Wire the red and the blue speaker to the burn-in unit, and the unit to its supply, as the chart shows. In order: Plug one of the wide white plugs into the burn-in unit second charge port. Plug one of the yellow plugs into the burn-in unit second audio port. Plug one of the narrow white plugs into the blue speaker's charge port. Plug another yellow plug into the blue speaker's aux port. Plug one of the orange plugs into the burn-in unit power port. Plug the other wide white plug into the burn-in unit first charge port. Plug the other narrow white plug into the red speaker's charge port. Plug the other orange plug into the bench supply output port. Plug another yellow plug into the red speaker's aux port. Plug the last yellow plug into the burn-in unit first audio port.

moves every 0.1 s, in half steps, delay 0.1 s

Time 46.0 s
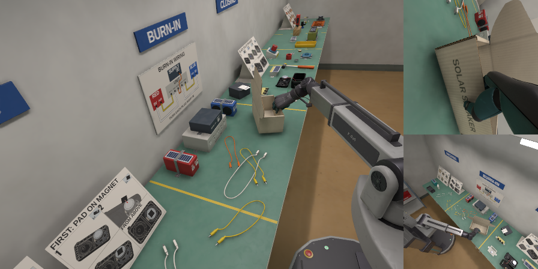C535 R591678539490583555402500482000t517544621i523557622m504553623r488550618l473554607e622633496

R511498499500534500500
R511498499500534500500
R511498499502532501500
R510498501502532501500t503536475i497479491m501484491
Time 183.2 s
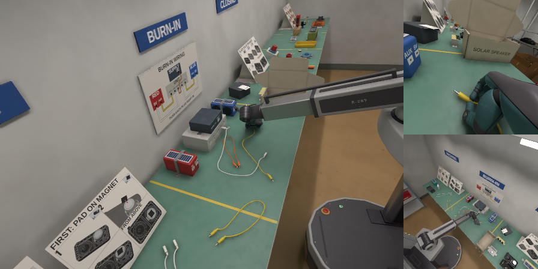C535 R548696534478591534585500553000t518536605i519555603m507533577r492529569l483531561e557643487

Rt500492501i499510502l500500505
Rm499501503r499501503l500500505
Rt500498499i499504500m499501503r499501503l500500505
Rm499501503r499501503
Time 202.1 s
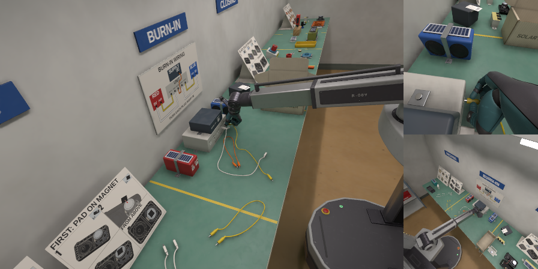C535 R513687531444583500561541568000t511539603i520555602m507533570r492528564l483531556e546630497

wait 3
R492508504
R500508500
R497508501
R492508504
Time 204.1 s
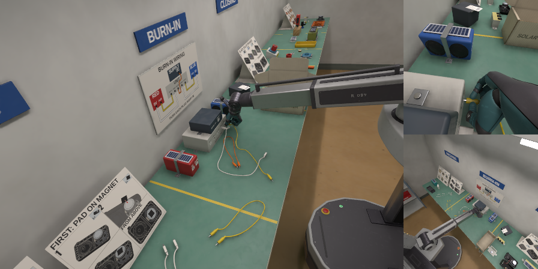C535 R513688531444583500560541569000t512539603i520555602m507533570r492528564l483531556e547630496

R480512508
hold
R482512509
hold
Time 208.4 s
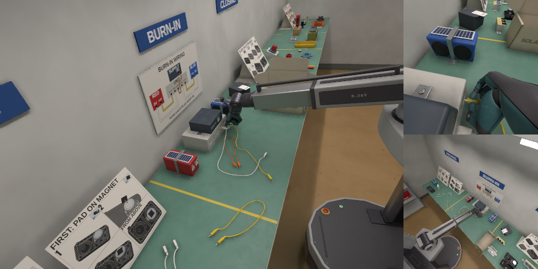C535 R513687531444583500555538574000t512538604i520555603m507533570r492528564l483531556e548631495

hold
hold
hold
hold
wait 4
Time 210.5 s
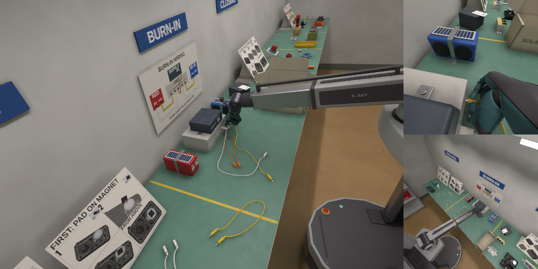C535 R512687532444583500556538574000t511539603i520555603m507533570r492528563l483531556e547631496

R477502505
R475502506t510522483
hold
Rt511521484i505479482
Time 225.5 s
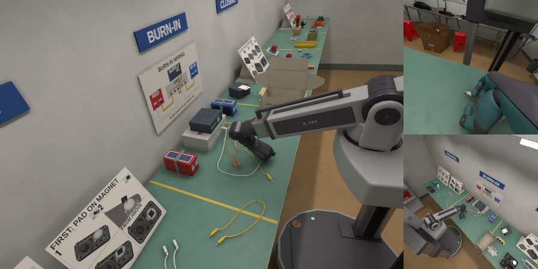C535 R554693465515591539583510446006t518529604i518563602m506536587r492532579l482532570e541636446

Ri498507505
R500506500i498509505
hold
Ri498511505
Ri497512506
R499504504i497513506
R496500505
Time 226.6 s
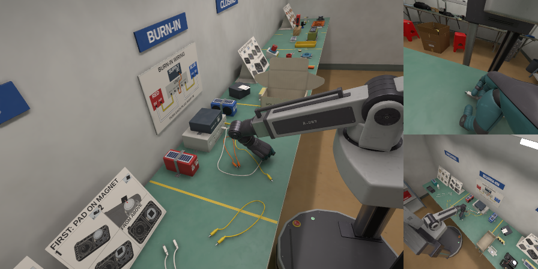C535 R553692465515591539583509446009t518529604i517569607m506536587r492532579l482532570e540635447

R505506498i498507502
R502510501i499506502
R502510501i499503501
R503508499i500498500
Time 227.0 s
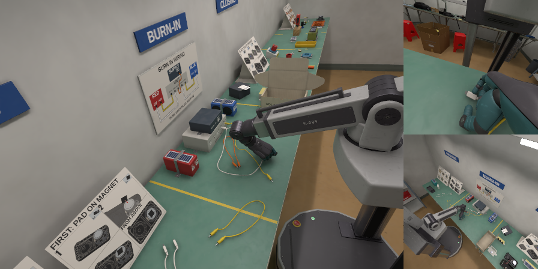C535 R555693464515591539583509446013t518528604i516576609m506536587r492532579l482532570e541636446

R506502494i501492498
R508500494i502492497
R508500494i501493497
R508502494
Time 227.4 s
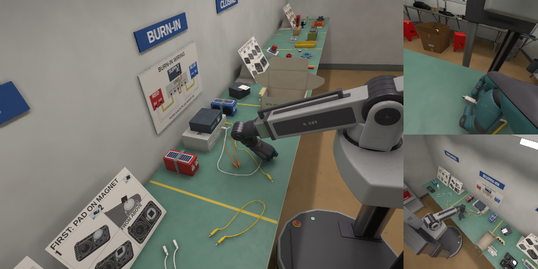C535 R556693463515591540583510446009t518529604i518568606m506536587r492532579l482532570e543636445

R508504494
R506504494
R503504497
hold
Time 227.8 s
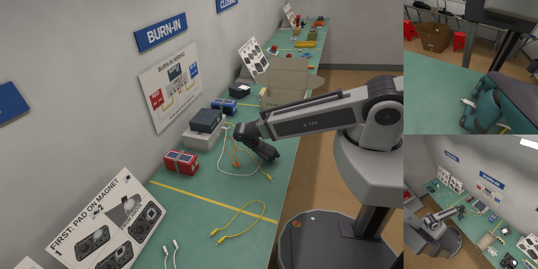C535 R558694462515591540583510446008t518529604i518567605m506536587r492532579l482532570e545636443

hold
hold
R497496501
R497492503
R497490503
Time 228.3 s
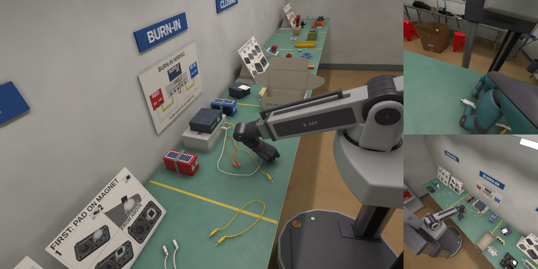C535 R558693462515591539583510446008t518529604i518567605m506536587r492532579l482532570e545636443

R494492504
R492496506
R490498509
R490500509
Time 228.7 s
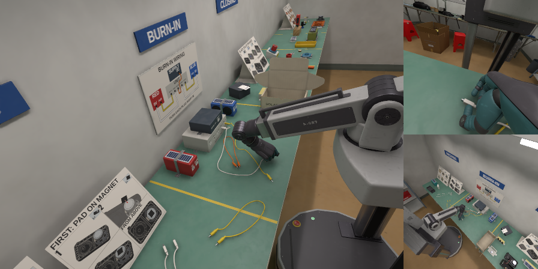C535 R557691463515591539583510446008t518529604i518567605m506536587r492532579l482532570e544635445

R490500509
R490500509
R490502509
R491504508
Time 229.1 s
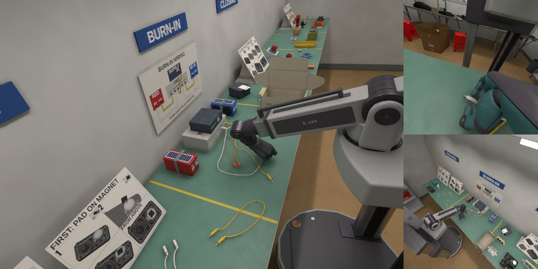C535 R555692465515591539583510446008t518529604i518567605m506536587r492532579l482532570e542635446

R492504506
R495504502
hold
R500504500
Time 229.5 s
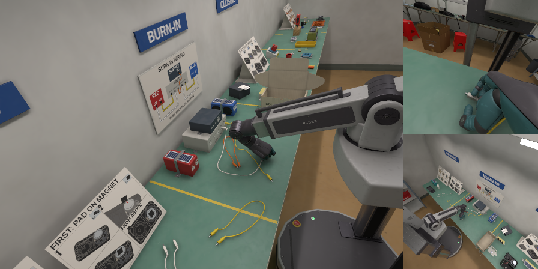C535 R554692465515591539583510446008t518529604i518567605m506536587r492532579l482532570e541636447

hold
R497500501
hold
hold
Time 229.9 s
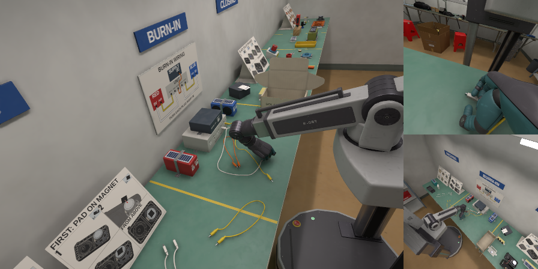C535 R554692465515591539583510446008t518529604i518566605m506536587r492532579l482532570e541636447

Ri500500501
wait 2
R502502501
R502504501
R503504499
R505504498i499502501
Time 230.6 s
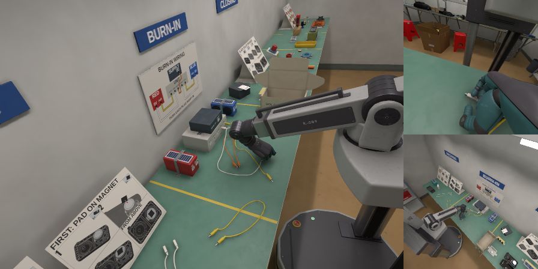C535 R554692465515591539583510446007t518529604i518565605m506536587r492532579l482532570e541636447

R506504496i499503501
R506504496
R508506496i499504502
R508506496i499505502
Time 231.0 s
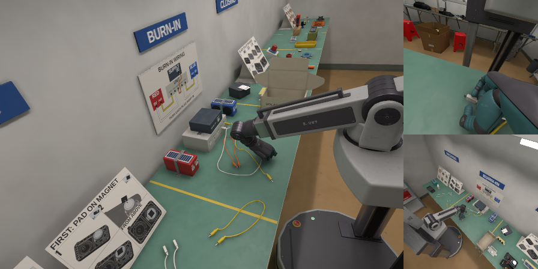C535 R556693464515591539583510446007t518529604i518565604m506536587r492532579l482532570e543636445

R505508498i499504502
R503506497
R503502497i500499500
Ri501498499
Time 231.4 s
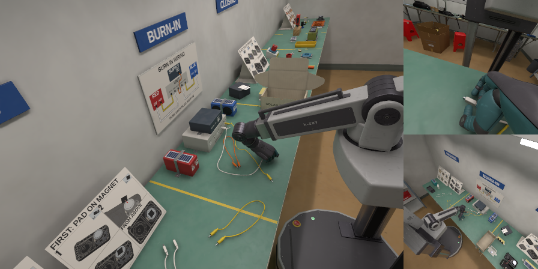C535 R557694463515591540583510446009t518529604i517569606m506536587r492532579l482532570e544637445

hold
Ri500498499
R497500501
R497500503494502494500
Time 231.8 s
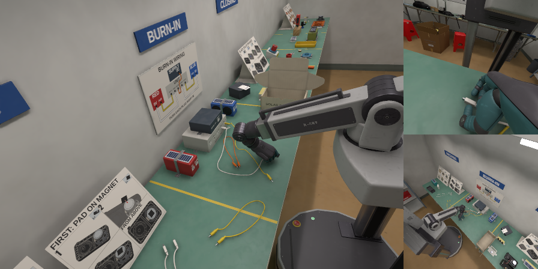C535 R557694463515591540583510446008t518529604i518567605m506536587r492532579l482532570e544637444

R496502505490504486500
R496504505489504483500
R497504503489504483500
R500506500491502489500
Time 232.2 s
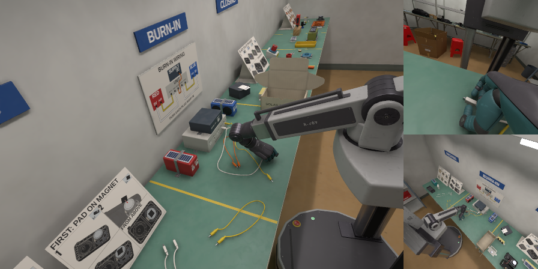C535 R557694463526591532582496443008t518529604i518567605m506536587r492532579l482532570e539640449

R505508498
R508506496
R506502496
R504498495
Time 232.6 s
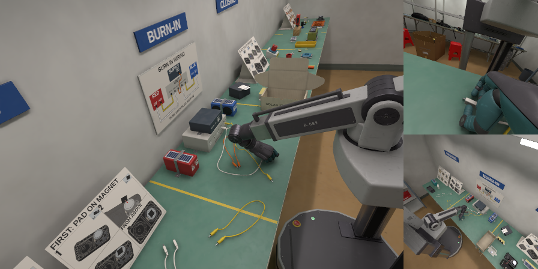C535 R559695462528591530582494443008t518529604i518567605m506536587r492532579l482532570e540642449

R505494498
R505494498
R506494496
R508496494
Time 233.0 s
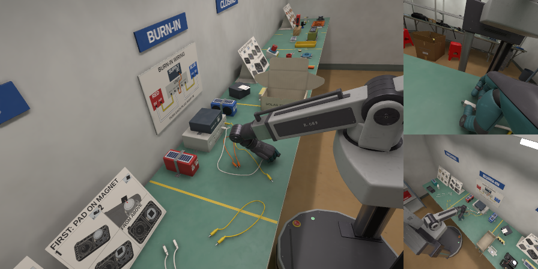C535 R560694461528591530582494443008t518529604i518567605m506536587r492532579l482532570e541641448

R508496494
R508498494
R508500494
R508502494
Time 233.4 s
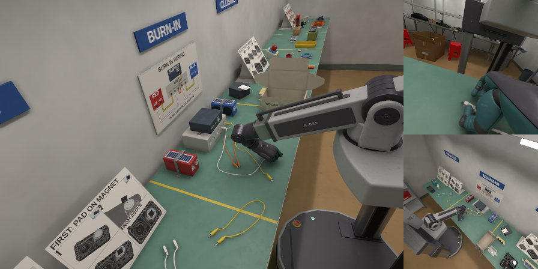C535 R562694460528591530582494443008t518529604i518567605m506536587r492532579l482532570e543640446

R508502494
hold
hold
R500500500
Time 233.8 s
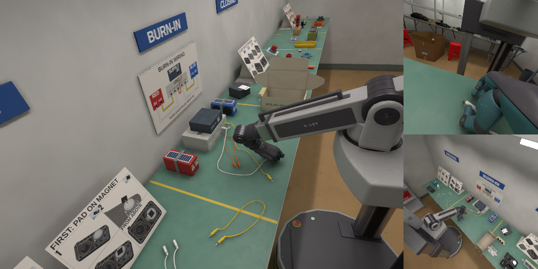C535 R564694459528591530582494443008t518529604i518567605m506536587r492532579l482532570e544640446

hold
hold
hold
R492502504503514503500
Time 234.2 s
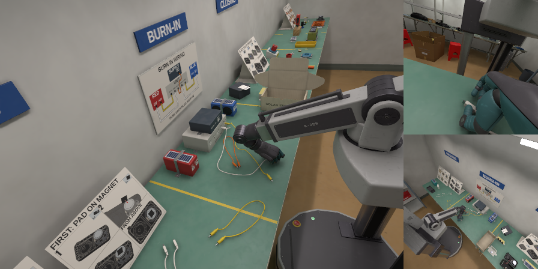C535 R564694459528591530582494443008t518529604i518567605m506536587r492532579l482532570e545640446

R485506506505526504500
R485510506504530506500
R488512504504528506500
R493510502503518503500
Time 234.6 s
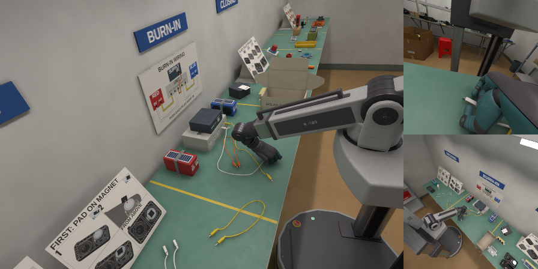C535 R562695459530591528571499429008t518529604i518567605m506536587r492532579l482532570e543640450

hold
hold
Rt500501499i500499500
Rt500504500i501496500
Rt500504500
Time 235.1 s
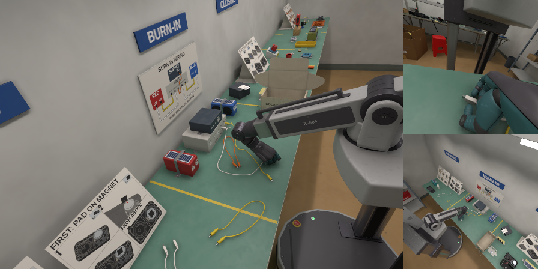C535 R561696459531591527567500426007t518529604i518566605m506536587r492532579l482532570e543641452

Rt499504500i500496500
Ri500495499
Ri500495499
Rt500502500i501495499
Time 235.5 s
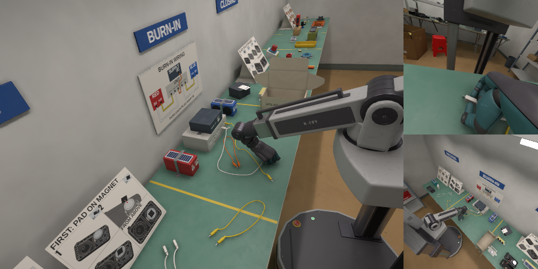C535 R561696459530591527567500426000t517534604i519559604m506536587r492532579l482532570e543641452

Rt500503500i501496499
Rt500504500i501496499
Rt500501500i500499500
Rt500504497i500495497m501499498r500499497l500500499
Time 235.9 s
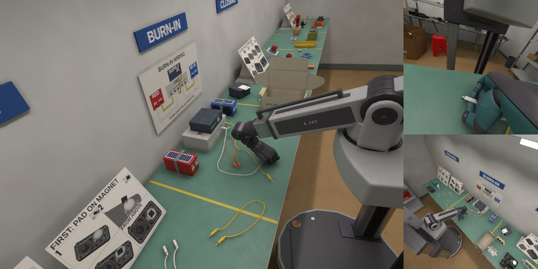C535 R561696459530591527567500426000t518536604i520557604m506536587r492532579l482532570e543641452

Rt501509495i502491494m501498496r500499496l501499497
Rt501509494i502490493m500498496r500499496l502499496
Rt501504497i500494496m500498496r500499496l502500496
Rt501503498i497496498m500498496r500499496l502500496
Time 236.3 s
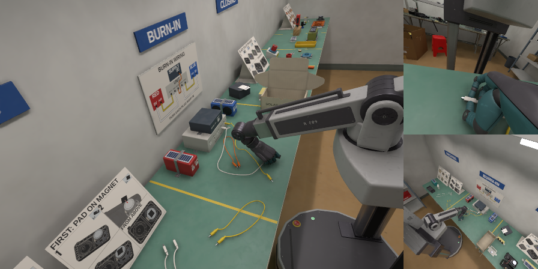C535 R561696459530591527567500426000t518537603i523555603m506534583r492531575l483531567e543641452

Rm500498496r500499496l501499496
Rm500499496r500499496l501499496
Rm500499496r500499496l500499496
Rt500502498i501496497l500500498
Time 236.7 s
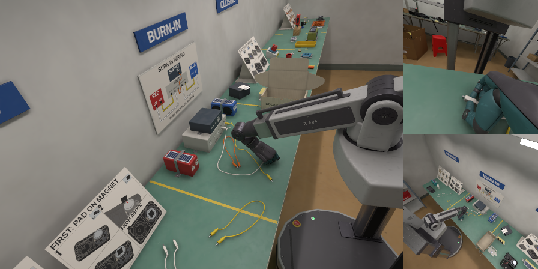C535 R561696459530591527567500426000t518537604i519556604m507532578r492529571l484530562e543641452

Rt500501499i500499499m500500501r500500501l500500501
Rt500499500i500501500r500501503l500500503
Rm500501503
Rt500498500
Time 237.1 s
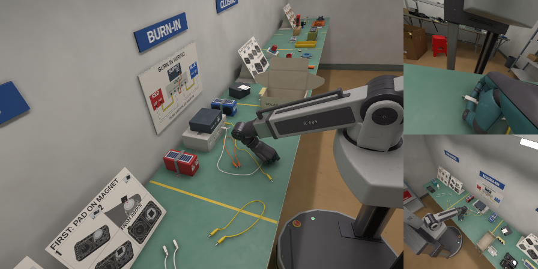C535 R561696459530591527567500426000t518536604i519558604m507533579r492530572l483530563e543641452

Ri500501500m500500501
Rt500496501i499503500
Rt500495501i499506501m500501502r500500501l500501502
Ri499504501m500501503r499501503
Rt499497500m500501503l500500503
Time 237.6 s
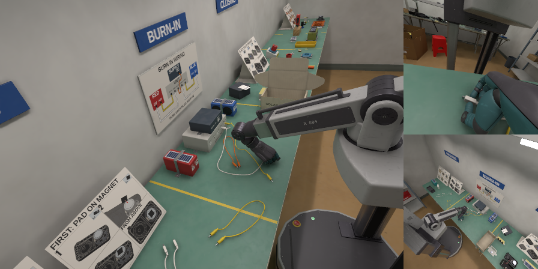C535 R561696459530591527567500426000t518533604i518561604m507533580r492530573l483530563e543641452

Rm500501503r500501503l500500503
R499504502m500501503r500501503
R499506502t499501500i500499500m500503504l499502505
Rt500505500i501496499
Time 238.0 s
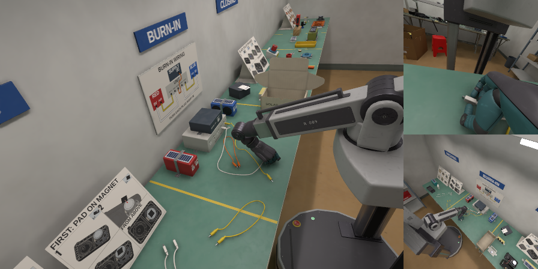C535 R561696459531591527567500426003t518530604i518562604m507534584r492531577l483530567e543641452

hold
Ri501496499
Rt499504501i500496500
Ri500496500
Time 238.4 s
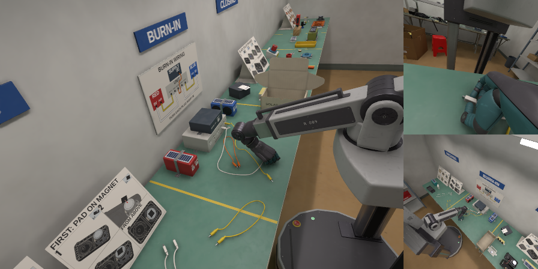C535 R561696459530591528567500426000t518534603i519558603m507537587r491532578l482532570e543641452

Rt499503500i500496499
Rt500503498i501496497m500499498r500499498l501500499
R500506500t500509495i502492494m500498496r500499496l501499497
Rt501513493i503488491m500498496l502499496
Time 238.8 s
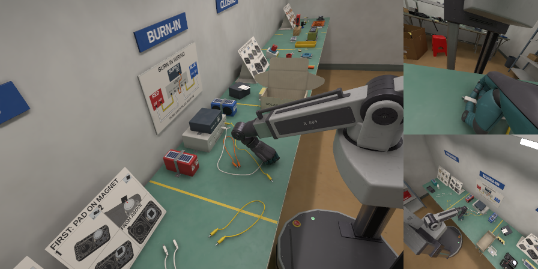C535 R561696459530591528567500426000t519536603i519556603m507536586r491531578l482532569e543641452

Rm500498496r500499496l502499496
Rt500513493i502487491m500498496r500499496l502500496
Rm500498496r500499496l501499496
Rm500499496r500499496l501499496
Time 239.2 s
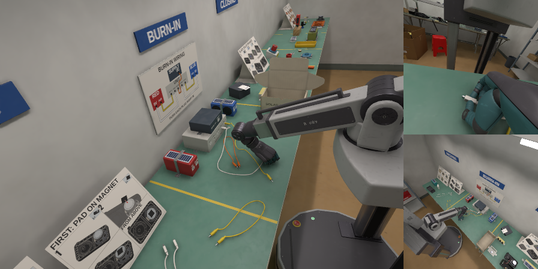C535 R561696459530591528567500426000t519537603i520555603m507534581r492530573l484531564e543641452

Rm500499496r500499496l500499496
R500502500t501514491i503486490m500499496r500499496
R496494501501500503500t501516490i503485489m500499496r500499496
R490484503502500505500m500499496r500499496l500501499
